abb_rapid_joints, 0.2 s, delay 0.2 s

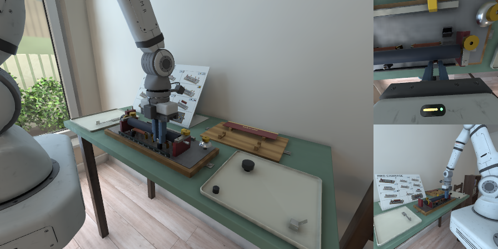R joints -7 17 138 0 25 -10, 399 40 63, 0 0 -100, 30 -95 0, 13. Torso joints 467. Base. Camera 179 -402 307, 55 75 -37, 81 -58 4
MoveAbsJ [-6.9,17.4,138.2,-0.4,24.7,-10.3], vmax, fine, tool0;
g_MoveTo 13.1;
Set_torso [467.2];
Set_base [0.0,0.0,0.0];

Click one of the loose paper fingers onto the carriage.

MoveAbsJ [-6.8,20.1,138.4,-0.4,21.9,-10.4], vmax, fine, tool0;
g_MoveTo 0.5;
